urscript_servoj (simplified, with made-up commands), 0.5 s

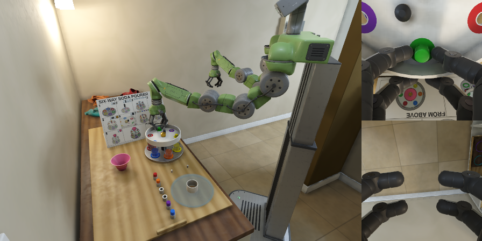R joints 34 14 82 18 119 149 43, 495 -480 193, 0 0 -100, 75 66 0, 34, tips 19 -25 130, 18 25 130, -18 24 130, -18 -25 130. L joints 1 40 40 26 48 -133 -88, 666 204 134, 0 1 -100, 72 70 1, 20, tips 18 18 145, 18 -18 145, -18 -12 145, -18 12 145. Torso joints 743. Base. Camera 139 1122 719, 34 -82 -46, -93 -38 -1
right: servoj([0.5996, 0.2385, 1.4269, 0.3169, 2.0710, 2.6077, 0.7543])
right: rq_move(186)
right: set_thumb([0.019, -0.025, 0.130])
right: set_index([0.018, 0.025, 0.130])
right: set_middle([-0.018, 0.024, 0.130])
right: set_ring([-0.018, -0.025, 0.130])
left: servoj([0.0093, 0.6896, 0.6930, 0.4491, 0.8406, -2.3132, -1.5301])
left: rq_move(215)
left: set_thumb([0.018, 0.018, 0.145])
left: set_index([0.018, -0.018, 0.145])
left: set_middle([-0.018, -0.012, 0.145])
left: set_ring([-0.018, 0.012, 0.145])
set_torso([0.743])
set_base([0.000, 0.000, 0.0000])

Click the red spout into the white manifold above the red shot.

right: servoj([0.5987, 0.2367, 1.4294, 0.3169, 2.0698, 2.6087, 0.7543])
right: set_thumb([0.019, -0.026, 0.130])
right: set_index([0.018, 0.026, 0.131])
right: set_middle([-0.018, 0.025, 0.130])
right: set_ring([-0.018, -0.025, 0.131])
left: servoj([0.0578, 0.6749, 0.8989, 0.3541, 0.9705, -2.4931, -1.4499])
left: rq_move(201)
left: set_thumb([0.019, 0.021, 0.147])
left: set_index([0.018, -0.021, 0.146])
left: set_middle([-0.018, -0.022, 0.147])
left: set_ring([-0.018, 0.022, 0.147])
